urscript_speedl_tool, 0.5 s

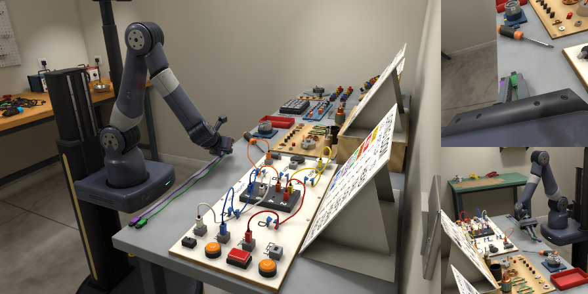R -1 476 1157, 38 60 71, 89 -3 -45, 14. Base. Camera 511, -2 37 93, 100 6 0

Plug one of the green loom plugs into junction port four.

speedl(in_tool([0.149, 0.019, -0.136, 0.10, -0.39, -0.54]), a=5)
rq_move(254)
set_base([0.000, 0.000, 0.000])
